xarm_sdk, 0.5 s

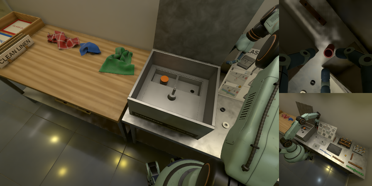R 542 -369 197, 15 24 -96, -18 -95 -26, 43, tips 0 -29 147, 25 15 146, -26 15 146. Base. Head -8 58. Camera 40 200 736, 52 -7 -85, -14 -99 0
arm.set_servo_cartesian([542.3, -369.1, 197.4, -164.8, -5.7, -12.1])
arm.set_gripper_position(256)
arm.move_thumb(0.0, -29.4, 146.9)
arm.move_index(25.1, 14.8, 146.4)
arm.move_middle(-25.6, 14.9, 146.4)
base.move(0.0, 0.0, 0.0)
head.move(-8.0, 58.0)

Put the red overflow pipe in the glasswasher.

arm.set_servo_cartesian([537.3, -364.3, 181.1, -164.9, -7.0, -12.1])
arm.set_gripper_position(258)
arm.move_thumb(0.0, -29.6, 146.9)
arm.move_index(25.8, 15.2, 146.5)
arm.move_middle(-25.8, 15.1, 146.5)
base.move(-0.2, -0.1, 0.0)
